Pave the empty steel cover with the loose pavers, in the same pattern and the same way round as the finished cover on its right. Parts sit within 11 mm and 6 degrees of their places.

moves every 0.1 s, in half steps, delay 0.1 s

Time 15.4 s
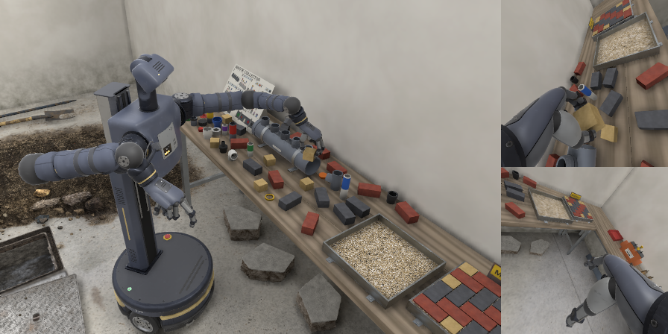C534 R440685457500600500593500463096t515488623i523606624m506606625r490540566l479539560e342659481 L568719595500600500411500545042t515482624i524425625m506424625r490457556l478458551e506692673

L499498502 B500500446
R501498502 B500500451
B500500457
R501500502 L501498502 B500500463
B500500470
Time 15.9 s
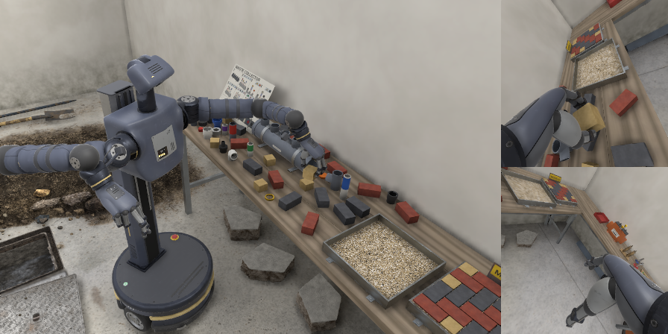C534 R414685450500600500585500447096t515488623i523606624m506606625r490540566l479539560e322659491 L564719564500600500420500560042t515482624i524425625m506424625r490457556l478458551e516692652

B500500477
L500498504 B500500484
R503498501 B500500491
B501500497
L501498502 B507500500
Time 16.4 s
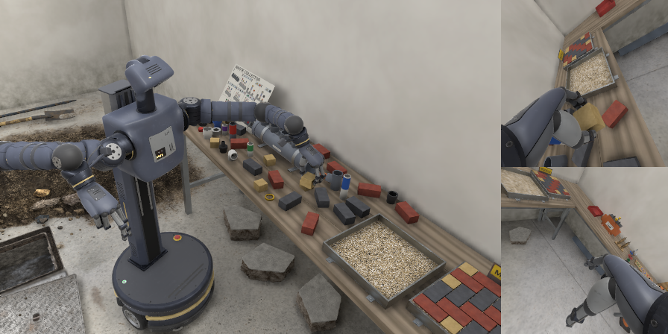C534 R406685449500600500582500443096t515488623i523606624m506606625r490540566l479539560e316658495 L561719555500600500423500564042t515482624i524425625m506424625r490457556l478458551e519692645

B517500501
B527500501
B536500501
B544500500
B551500500
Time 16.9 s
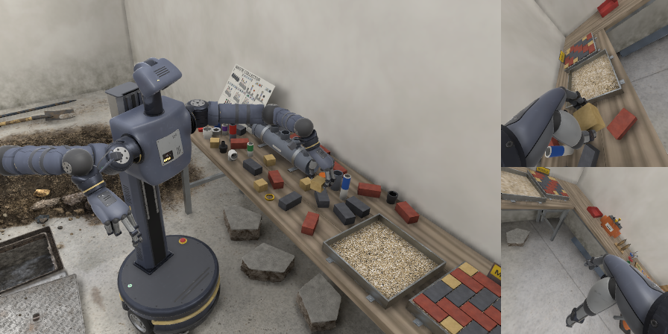C534 R419685440500600500582500443096t515488623i523606624m506606625r490540566l479539560e329658486 L574719547500600500423500564042t515482624i524425625m506424625r490457556l478458551e532692636

B557500500
B562500501
B566500501
B569500501
B570500500
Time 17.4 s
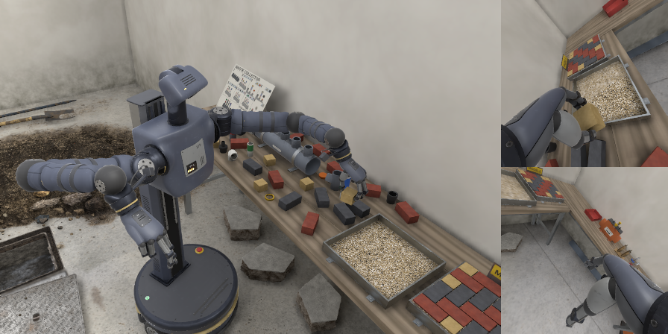C534 R447685421500600500582500443096t515488623i523606624m506606625r490540566l479539560e357658466 L602719528500600500423500564042t515482624i524425625m506424625r490457556l478458551e559692617

B569500500
B566500501
B563500501
B558500500
B552500500
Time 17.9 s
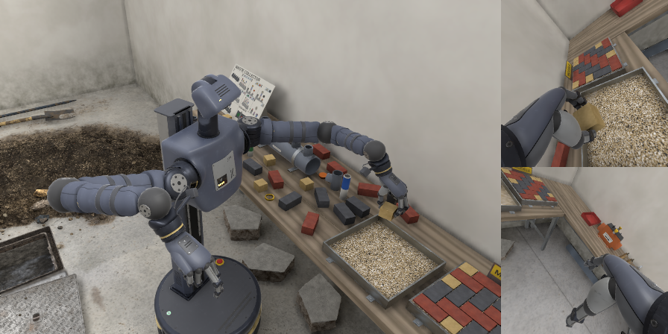C534 R477685401500600500582500443096t515488623i523606624m506606625r490540566l479539560e386658446 L632719508500600500423500564042t515482624i524425625m506424625r490457556l478458551e588692597

B544500500
B536500500
B528500500
B519500500
hold
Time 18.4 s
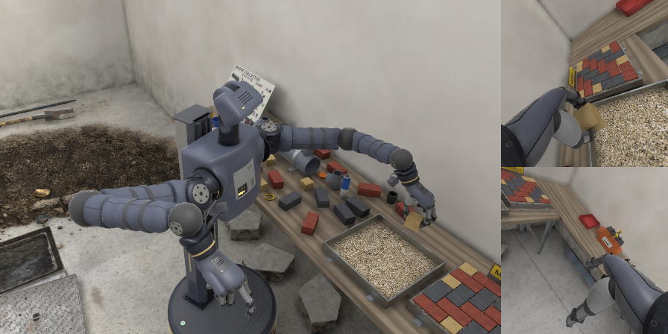C534 R492685390500600500582500443096t515488623i523606624m506606625r490540566l479539560e401658435 L647720497500600500423500564042t515482624i524425625m506424625r490457556l478458551e603692587

hold
hold
hold
hold
R504502498
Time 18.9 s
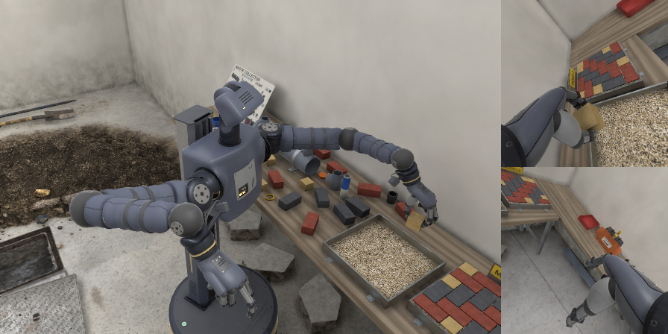C534 R491685390500600500582500443096t515488623i523606624m506606625r490540566l479539560e401658435 L646719497500600500423500564042t515482624i524425625m506424625r490457556l478458551e603692587

hold
hold
hold
hold
L517500498500506500500
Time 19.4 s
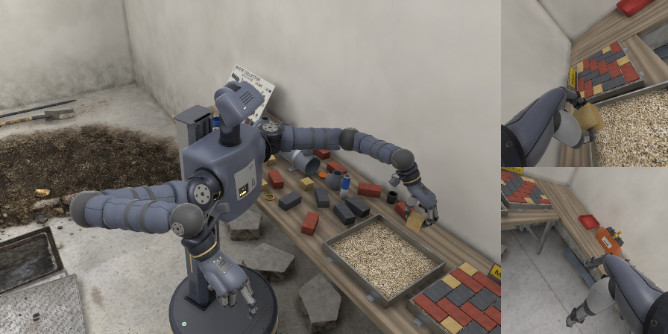C534 R491685390500600500582500443096t515488623i523606624m506606625r490540566l479539560e401658435 L646719497500600500423500564042t515482624i524425625m506424625r490457556l478458551e603692587

L533498495500514500500
L548502494500522500500
L555510493500524500500
L548540494500522500500
L538570495499518498500
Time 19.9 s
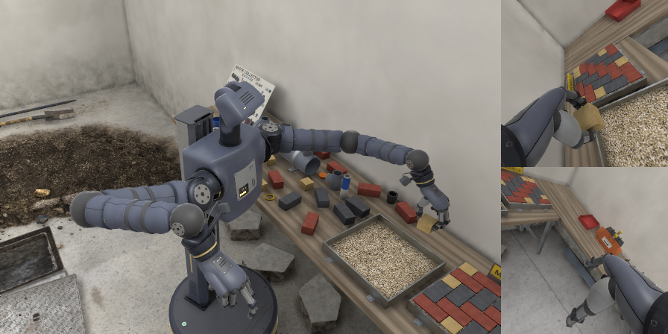C534 R491685390500600500582500443096t515488623i523606624m506606625r490540566l479539560e401658435 L658723496500600501436499577042t515482624i524425625m506424625r490457556l478458551e603694581

L530588497499512498500t503460486i497521495
L525588497498510501500
L521582498500510500500
L519572497499508498500
L514554497499506498500e496518487
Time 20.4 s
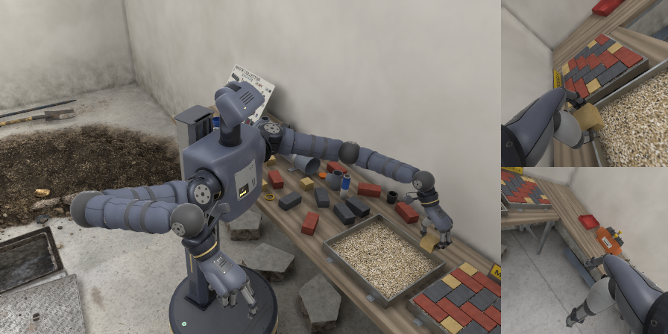C534 R491685390500600500582500443096t515488623i523606624m506606625r490540566l479539560e401658435 L665746495500600500444500583042t515481624i523424625m506424625r490457556l478458551e602704576

L511538499500504500500e497508488
L504518500
hold
hold
hold
hold
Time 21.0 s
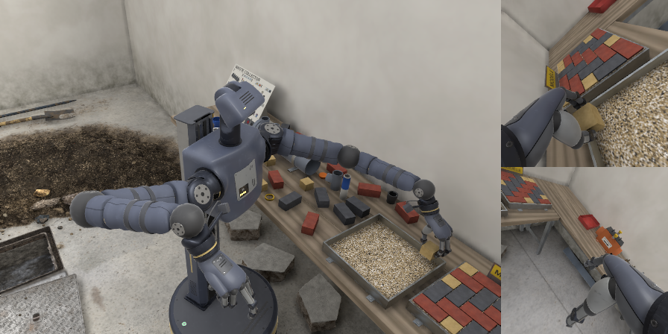C534 R491685390500600500582500443096t515488623i523606624m506606625r490540566l479539560e401658435 L667751495500600500445500584042t515481624i523424625m506424625r490457556l478458551e602705574

Lt503460485i499522495m500521493
L497502504
L492508506
L493518508500502500500
L498532505
L504538503
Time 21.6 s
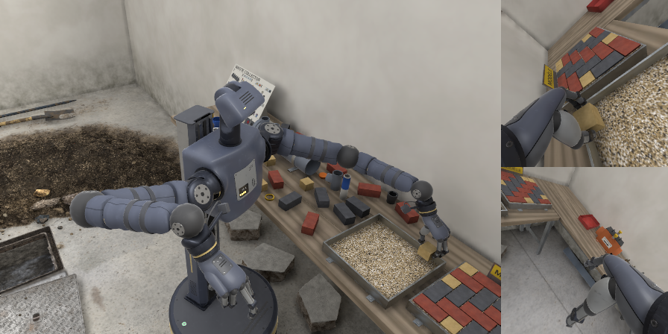C534 R491685390500600500582500443096t515488623i523606624m506606625r490540566l479539560e401658435 L666756496500600500446500584042t514482624i524425626m506424625r490457556l478458551e601708576

L503534501t503461486i498521495m499520493
L503524501t501479495i499511498m500510497
L501514502t501500500i499500500m500501500
Lt500501500i500498500m500499500
L498500501t500502500i500497500m500497500
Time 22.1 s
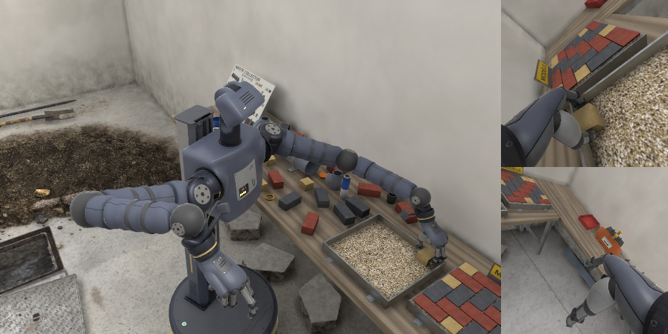C534 R491685390500600500582500443096t515488623i523606624m506606625r490540566l479539560e401658435 L666761496500600500446500584046t514484624i524423626m507423625r490457556l478458551e601710575

L498498501493500495500t500502500i500496500m500496500
L499490503480500487500t500508500i500493500m500492500r500501502l500501501
L501484502471500481500t501505500i500496500m500496500r500502504l501502503
L500482500468498480500t501502500i500499500m499500500r500501503l501502506
L502488495475500486500t501498500m500502500r500501506
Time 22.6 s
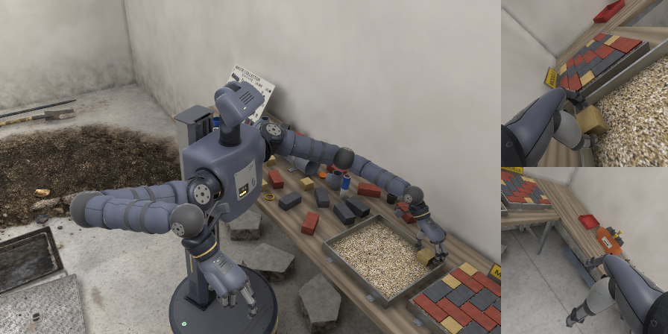C534 R491685391500600500582500443096t515488623i523606624m506606625r490540566l479539560e401658435 L667758496512598482447522582058t515490624i524417626m506417625r490459559l478460554e599715586

L507494488488500493500t500498500m500502500
L513498480i500501500r500501505l500500502
L515498477t500497500r500500502l500500502
L514500478r500500502
L511500481t500497500
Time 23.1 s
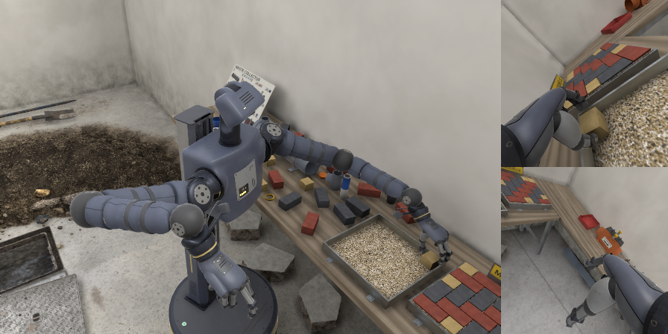C534 R491685390500600500582500443096t515488623i523606624m506606625r490540566l479539560e401658435 L670758491515596477448528581055t515489625i524419626m506419625r490460565l478461559e599716582

L507500488t500497500
hold
hold
Lt500496500
hold
L501488502
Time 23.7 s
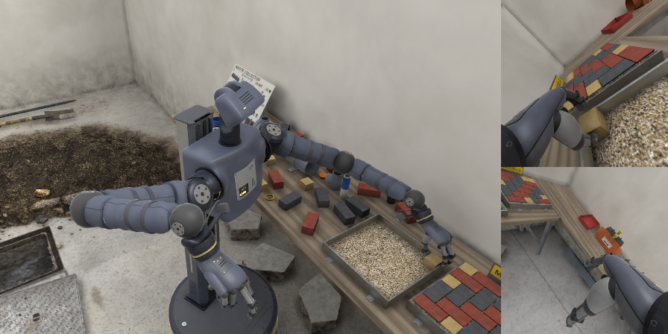C534 R491685390500600500582500443096t515488623i523606624m506606625r490540566l479539560e401658435 L671758489515596477448528581056t516489625i524419626m506419625r490460566l478461559e599716580

L497464504t499495499
L488452517e508474534
L471456536504500503500
L457462557506500504500t500502501
L447460569506500504500t500503501
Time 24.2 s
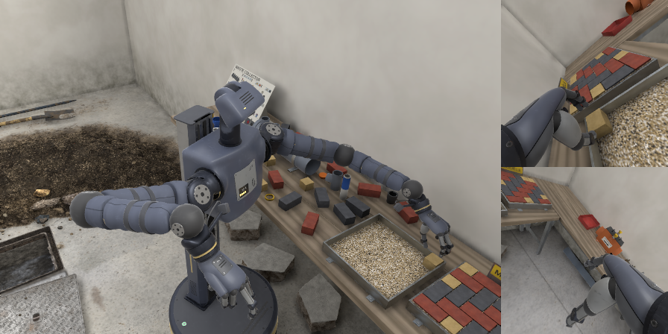C534 R491685390500600500582500443096t515488623i523606624m506606625r490540566l479539560e401658435 L665747496514597479447526581051t515485624i524419626m506419625r490460566l478461559e600710591

L443458575507500505500
L441456576508502507500
L440456574508502507500
L440458574507500505500
L441458576507500505500
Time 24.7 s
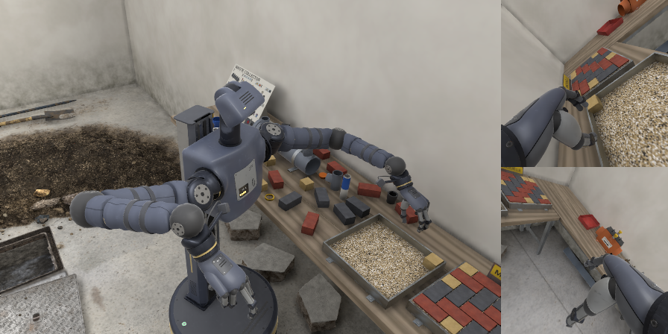C534 R491685390500600500582500443096t515488623i523606624m506606625r490540566l479539560e401658435 L649736516511598485447518582054t515487625i524419626m506419625r490460566l478461559e595704614

L441458576508500507500
L441458576508500507500
L441456576507502505500
L441456576507502505500
L441456576508500507500
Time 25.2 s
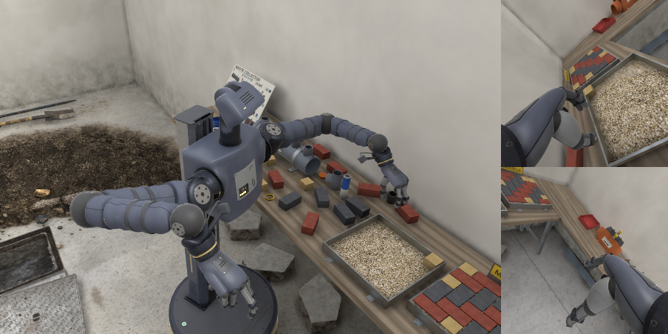C534 R491685390500600500582500443096t515488623i523606624m506606625r490540566l479539560e401658435 L634724537507599492446511584054t515487625i524419626m506419625r490460566l478461559e585696633

L440456574508500507500
L440458574507500505500
L442466573507500505500
L448476570505502506500
L456488560505502506500
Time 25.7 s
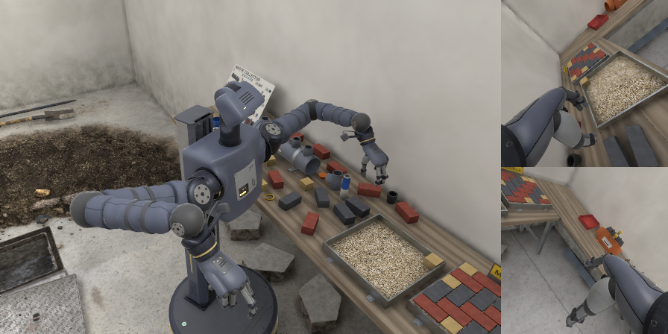C534 R491685390500600500582500443096t515488623i523606624m506606625r490540566l479539560e401658435 L618715557502600498446503584054t515487625i524419626m506419625r490460566l478461559e569687647

L467494545504500505500e458486527
L477498527e472496516
L490500512
hold
hold
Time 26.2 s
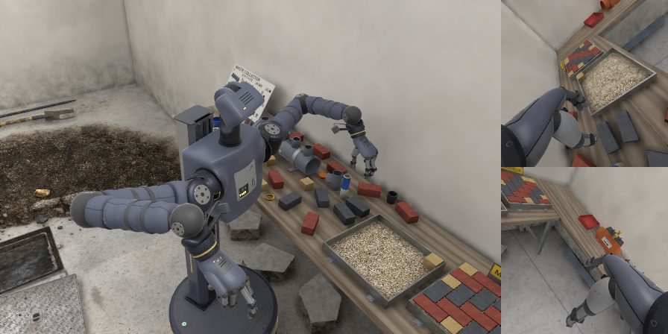C534 R491685390500600500582500443096t515488623i523606624m506606625r490540566l479539560e401659435 L612714564500600500446501584054t515487625i524419626m506419625r490460566l478461559e562685652

hold
B500500502
B500500508
B500500516
B500500526
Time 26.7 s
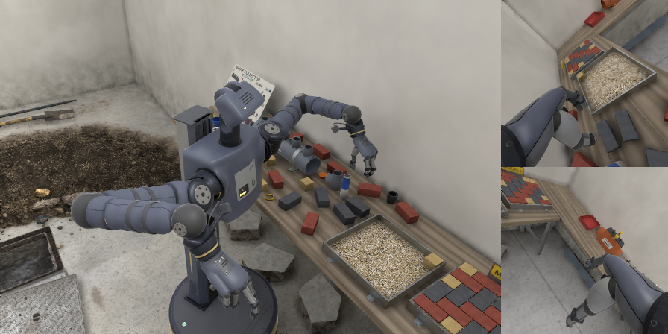C534 R495685391500600500583500445096t515488623i523606624m506606625r490540566l479539560e403659434 L612714567500600500444500583054t515487625i524419626m506419625r490460566l478461559e559685654

R503500501 L501500502 B500500534
B500500542
L501500502 B500500548
B500500555
R503500501 L499500503 B500500561
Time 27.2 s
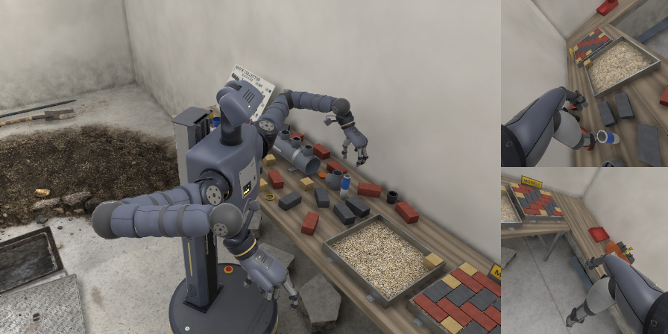C534 R520685396500600500591500459096t515488623i523606624m506606625r490540566l479539560e423658424 L607714589500600500431500572054t515487625i524419626m506419625r490460566l478461559e540685666

B500500567
B500500571
B500500576
B500500579
B500500581
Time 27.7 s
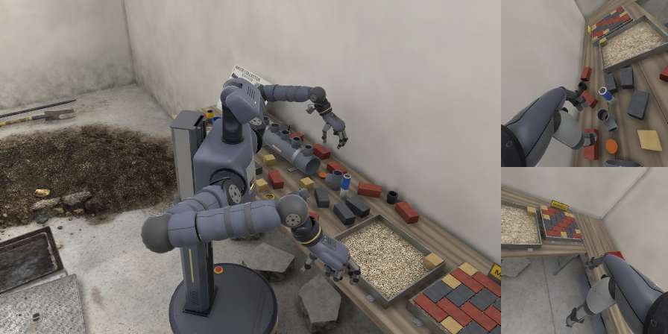C534 R558685414500600500599500485096t515488623i523606624m506606625r490540566l479539560e457658414 L589714623500600500414500551054t515487625i524419626m506419625r490460566l478461559e504685680

B500500582
B500500583
B500500583
B500500581
B500500579
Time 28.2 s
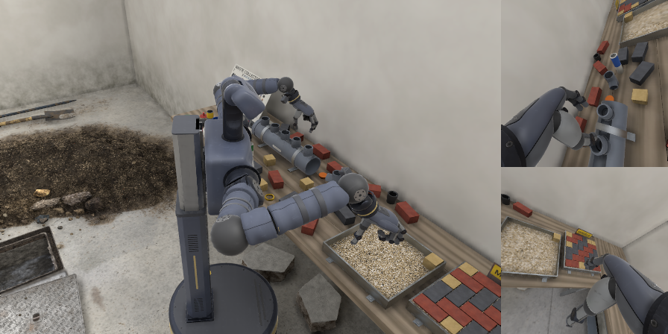C534 R594685446500600500599500516096t515488623i523606624m506606625r490540566l479539560e498658415 L559714655500600500403500522054t515487625i524419626m506419625r490460566l478461559e461685682

B500500576
B500500572
B500500566
B500500560
B500500554
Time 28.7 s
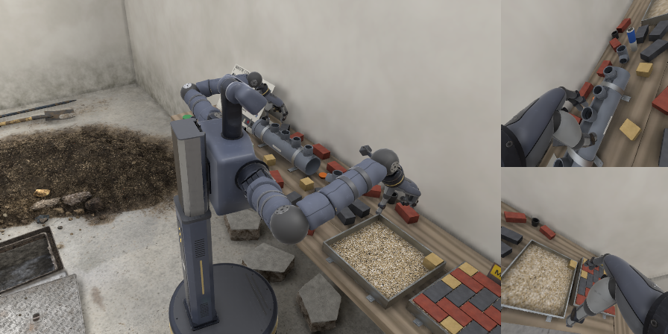C534 R615685481500600500591500541096t515488623i523606624m506606625r490540566l479539560e531658426 L528714673500600500400500496054t515487625i524419626m506419625r490460566l478461559e426685674

B500500548
B500500541
R500498497 L503500500 B500500533
B500500524
R500500497 B500500515
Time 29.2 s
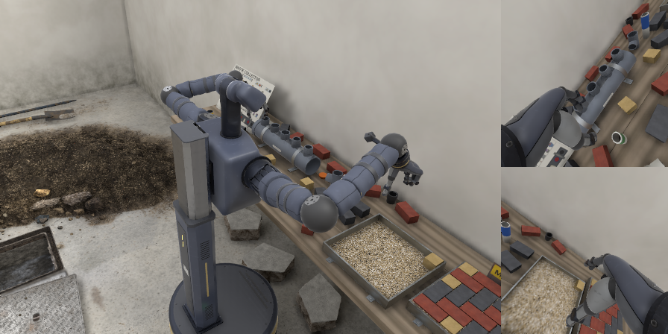C534 R623685501500600500584500554096t515488623i523606624m506606625r490540566l479539560e547658435 L509714679500600500402500482054t515487625i524419626m506419625r490460566l478461559e408685666

L501500498 B500500507
hold
hold
hold
Re507510498
Re521536495
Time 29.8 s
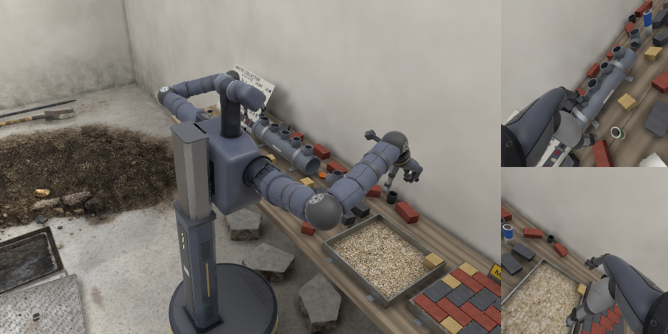C534 R623685503500600500584500555096t515488623i523606624m506606625r490540566l479539560e549659436 L507714680500600500402500481054t515487625i524419626m506419625r490460566l478461559e407685665

Re535558494
Re541566496
Re544566502
Re543564506
Re537556509
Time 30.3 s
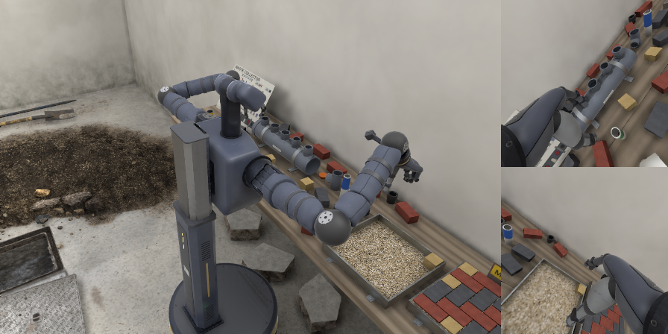C534 R623685503500600500584500555096t515488623i523606624m506606625r490540566l479539560e559676435 L508714680500600500402500481054t515487625i524419626m506419625r490460566l478461559e407685665

Re533548511
R500500500e529538513
Re523524510
hold
Re510510504
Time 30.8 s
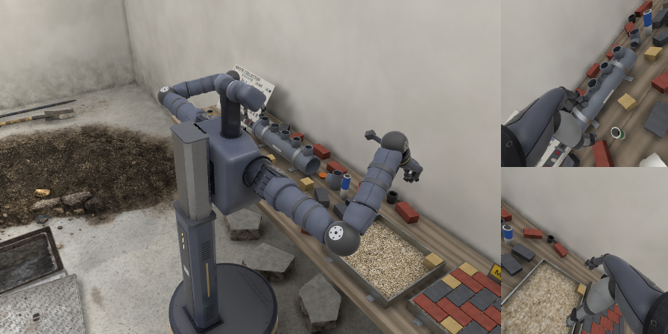C534 R623685503500600500584500555096t515488623i523606624m506606625r490540566l479539560e565684438 L508714680500600500402500481054t515487625i524419626m506419625r490460566l478461559e407685665

hold
hold
Re507504501
hold
hold
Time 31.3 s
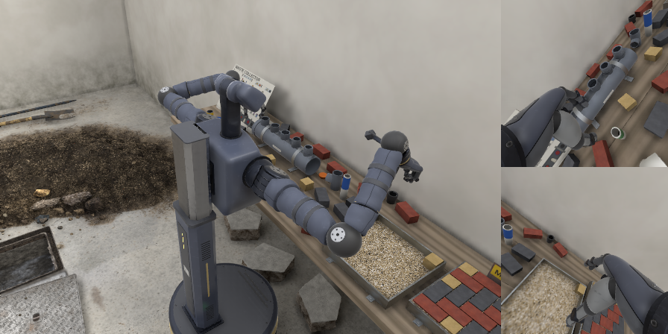C534 R623685503500600500584500555096t515488623i523606624m506606625r490540566l479539560e566686439 L508715680500600500402500481054t515487625i524419626m506419625r490460566l478461559e407686666

hold
Re500498497
Re500500497
Re501500499
Re503502500
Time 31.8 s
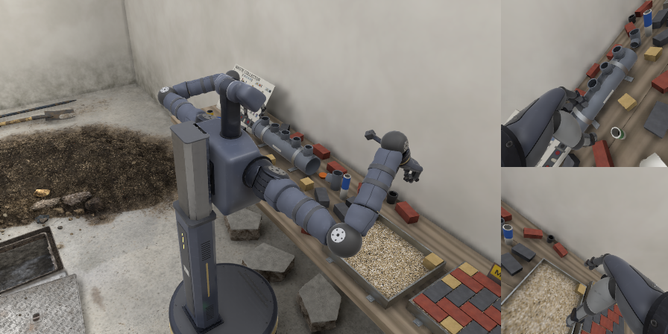C534 R623685503500600500584500555096t515488623i523606624m506606625r490540566l479539560e566686439 L508714680500600500402500481054t515487625i524419626m506419625r490460566l478461559e407685666

Re503500500
R496504507t500506501i500490501m500493500e503500500
R490512526t500512501i500485501m500488500e507506504
R483524546t500512501i501487500m500488500e510504507
R474532565t500512500i501496500m500488500e516502512
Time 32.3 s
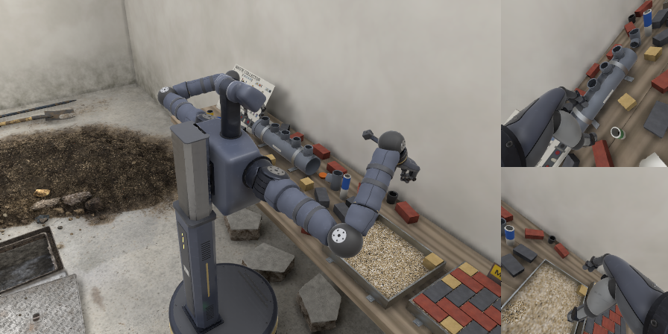C534 R621688508500600500584500555080t515499624i523591625m506595625r490540566l479539560e568687439 L508714680500600500402500481054t515487625i524419626m506419625r490460566l478461559e407685666

R466538580500502500500t500505500i500496500m500495500e525506520
R461542588t500505500m500495500
R457542593500502500500t500506500i500496500m500498500l500500499
R454544593t500502500i500499500
R452544592
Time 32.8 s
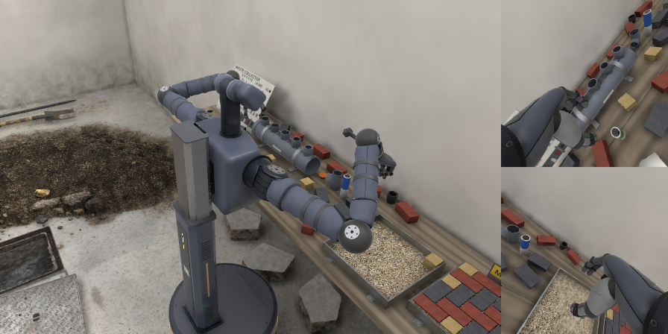C534 R611699531500600500584500554065t515508624i524587625m506588625r490540566l478539559e580692450 L508715680500600500402500481054t515487625i524419626m506419625r490460566l478461559e407684665

R451542590500502500500
R449542589l501500500e547482558
R448544591e514382526 Le500504500
R445544591
R440554599501504501500
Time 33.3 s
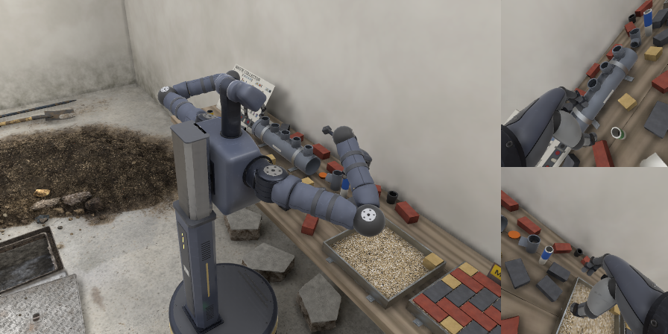C534 R598709554500600499585500553066t515506624i524587625m506588625r490540566l479539559e591684464 L508714680500600500402500481054t515487625i524419626m506419625r490460566l478461559e407685665

R440560602
R447556595e541482613
R451552585e531494612
R452552580503502500500e524504613
R453558582e516516617
